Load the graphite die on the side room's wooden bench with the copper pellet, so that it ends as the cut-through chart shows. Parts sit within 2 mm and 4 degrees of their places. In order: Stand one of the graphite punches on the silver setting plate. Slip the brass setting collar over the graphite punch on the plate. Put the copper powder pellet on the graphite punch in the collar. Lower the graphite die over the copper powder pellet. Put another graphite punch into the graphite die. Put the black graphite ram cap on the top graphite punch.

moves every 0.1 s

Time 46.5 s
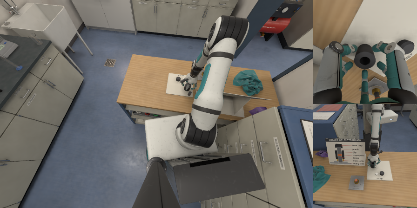C565 R575716393500600500546500589070t500457646i541487647m525535647r475534646l459487646e562564345

R500503499
hold
Rt500501500i498501500m499499500r501500500l501500500
Rt500504500i495502500m497496500r503497500l504501500
hold
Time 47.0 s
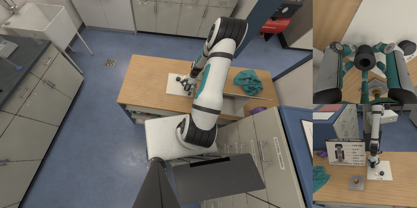C565 R575717393500600500546500589066t500459646i538488647m524533647r476533646l461487646e563565346

Rt500504500i495502500m497496500r502497500l504501500
Rt500504500i495501500m497496500r502497500l504501500
Rt500504500i495501500m497496500r502497500l504501500
Rt500504500i495501500m497496500r502497500l504501500
Rt500504500i500500499m497496500r502497500l504502500
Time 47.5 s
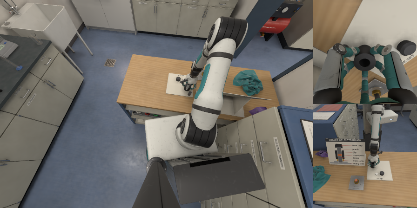C565 R575717393500600500546500589055t500464646i533489647m520528647r479529646l466489646e563565345

Rt500504500m497496500r502497500l504502500
Rt500499500i501500500m501500500r502497501l499500500
Rm500500499r502497500l499500500
Rt500502500i499500500m498497499r500499500l502501499
Rt500510497i489504496m492488495r506491496l513504496
Rt500517494i479507491m486481490r512483490l523507490
Rt500521491i474509487m483476485r516478486l528509486
Rt500520491
Ri476508488l526508487
Rl526507487
hold
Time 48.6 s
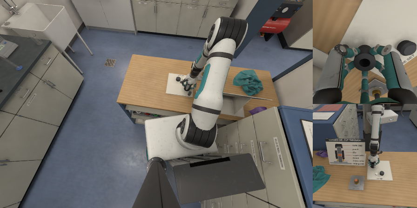C565 R575717393500600500546500589048t500467646i531490646m518526646r482525646l469491646e563565346

R501496499
R501485499
R503472501
R511462509
R521460518
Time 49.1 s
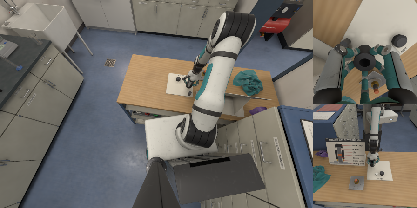C565 R577707394500600501546500589048t500467646i531490646m518526646r482525646l469491646e563559341

R532469528
R539483534i477509488r515480488
R543493536
R543497537
R543498536
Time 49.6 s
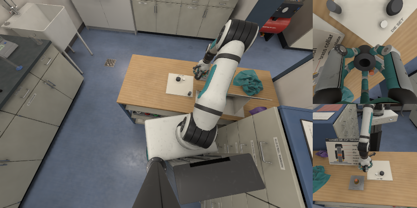C565 R599699414499600500546500589048t500467646i531490646m518526646r482525646l469491646e570565343

R542499536
R542499536
R540498534
R532498527
R522498519
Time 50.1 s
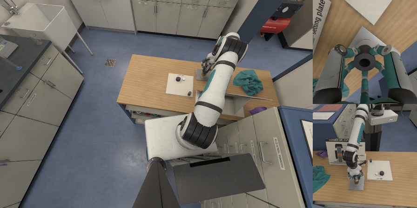C566 R619699431499600500546501589048t500467646i531490646m518526646r482525646l469491646e579586349

R511498509
hold
R499499500
R498501500
R499502499
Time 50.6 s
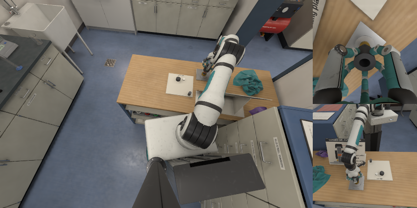C565 R621700433500600500546500589048t500467646i531490646m518526646r482525646l469491646e581591350

R499501499
hold
R499499499
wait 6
R498498498
hold
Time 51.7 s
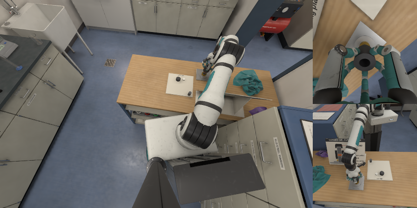C565 R620701433500600500546500589048t500467646i531490646m518526646r482525646l469491646e581591350

hold
hold
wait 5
R500501500i478510489r515481489
R501505500499500500500
R500506499
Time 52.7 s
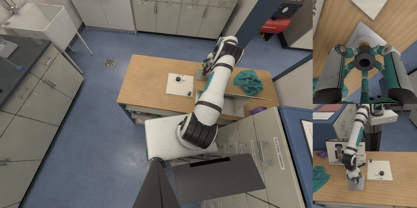C565 R621702433500600499546501589048t500467646i531490646m518526646r482525646l469491646e581593351

R499505499
R499504499
R500507499
R500510499
R499513499
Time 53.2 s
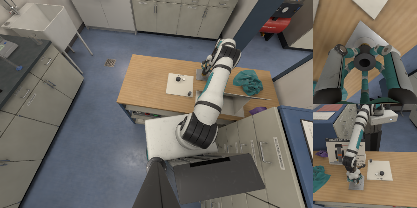C565 R621707433500600499546501589048t500467646i531490646m518526646r482525646l469491646e581597351

R499512499t500520490
R499510499
R499505499
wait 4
Rt500510496i488505495m492487494r508490495l514504494
Rt500499500i499500500m500499500r500499500l501500500
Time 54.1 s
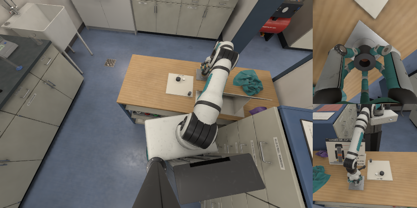C565 R621711433500600499546501589048t500467646i532490646m518526646r482526646l469491646e581601352

Ri501500500m500501500r500501500l499500500
hold
Rt500500499m500501500r500501500
Ri501500500m501500500l500500499
Rt500496500i505499500m503504500r497504500l496498500
Rt500492501i508497500m506507500r495507500l493497500
Ri506498500m505506500l493497500
Rt500497500m503503500r497504500l496498500
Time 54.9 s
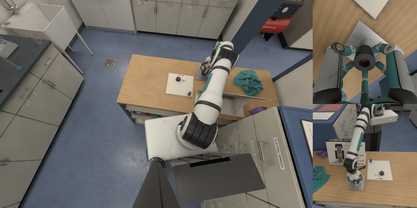C565 R621711433500600499546501589063t500460646i538488646m523532647r477532646l462488646e581601352

R500499498r499501500l499499500
hold
hold
hold
R498487499
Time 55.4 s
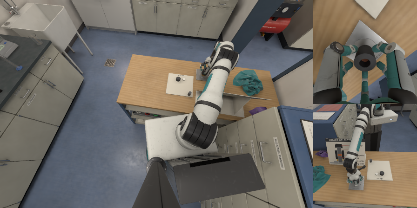C565 R621711433500600499546501589068t500458646i540487646m525534647r475534646l460487646e582601352

R496476496
R487470487500501499500
R476474476500502499500t500501500i499500500m499498500r501499500l501500500
R468483469500502499500t500504500i496501500m497496500r503496500l504501500
R465494464500502499500t500508500i492502500m495493500r505493500l508502500
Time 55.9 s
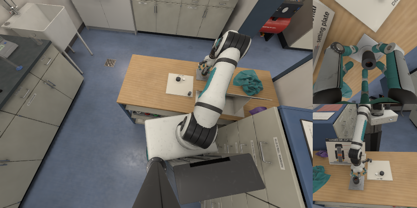C565 R610700423501600500548499587063t500461646i538488646m523532647r477532646l462487646e577579348

R463501463500502499500t500510500i490503500m494491500r506492500l510503500
R463503463499502499500t500510500i490503500m497496500r506492500l510504500
R463504463499502499500t500504500i496501500m497496500r503496500l504502500
R463504463500502499500t500503500i496501500m498497500r502497500l504502500
R464504463500503499500t500503499i495502498m495494498r503495498l505502498
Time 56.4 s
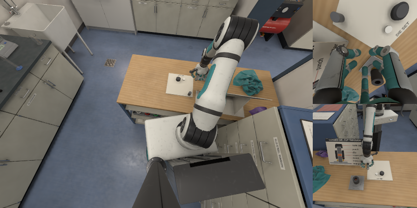C565 R593702406504600500551498586044t500471646i529490646m518525647r483524646l471491646e568562342

R465504462t500500501i499500500m499499500r500499500l501500500
R467505461499502499500t500501500i498501499m499498499r501498499l502500499
R471507459499502499500t500505498i493502497m496493497r505494497l507502497
R482512458500502500500t500501500i501500501m500499500r500501501l499500501
R493516459t500499501i502499502m501502502l498499502
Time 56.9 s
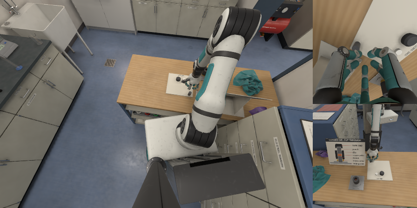C565 R577707383505600500555497583034t500474646i524492645m514519645r486520645l476492645e561554338

R500517470m502504502
R502515483
R502509493m501501500
R501503498
R500500499
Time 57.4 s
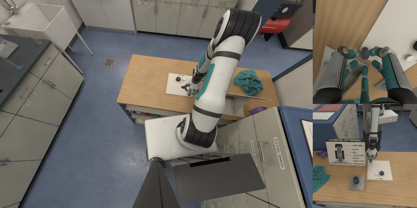C565 R577713376505600499555498583040t500472647i527491647m517523647r484522647l474491647e563556339

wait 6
R501500500
hold
hold
hold
R501506499
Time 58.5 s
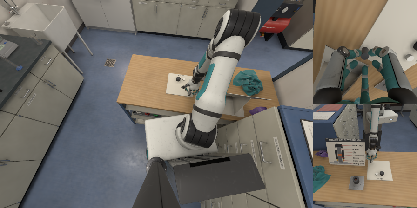C565 R578713377505600500555498583040t500472647i527491647m517523647r484522647l474491647e563556339

R502514499
R502517500
R501515499
R500508499
R500502499
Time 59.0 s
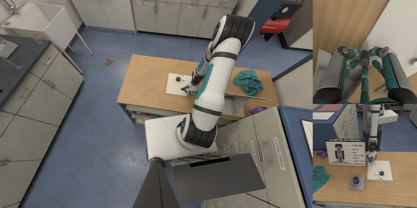C565 R578720377505600499555498583040t500472647i527491647m517523647r484522647l474491647e565562343

hold
Rt500502500i498501500m499499500r501498500l502501500
Rt500505500i495502500m497496500r503496500l505502500
Rt500505500r503496500l505502500
Rt500505500i495502500m497496500r503496500l506502500
Rt500505500i494502500m497496500r503495500l506502500
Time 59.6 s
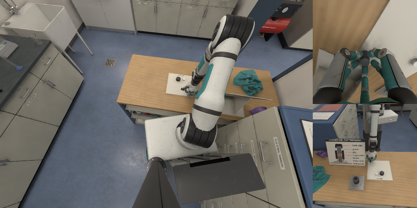C565 R578720377505600499555498583031t500477647i523493647m514520647r486519647l478493647e565562343

Rt500505500i495502500m497496500r503495500l506502500
Rt500505500i494502500m497496500r503495500l506502500
Rt500501499i499500499m497495499r501499499l502501499
Rt500506497i491503495m495493496r505493495l509503495
Rt500511493i483505490m490487491r510486490l516505490
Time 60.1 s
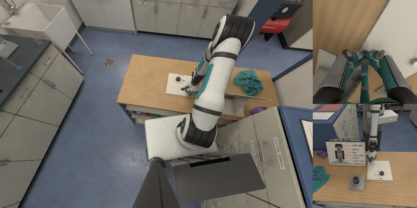C565 R578720377505600499555498583022t500481647i519494647m512516647r489515647l483494647e565562343

Rt500516491i478507486m487483486r513482487l522507486
hold
Ri479507487
Rm488484488
Rt500514492
R500497500
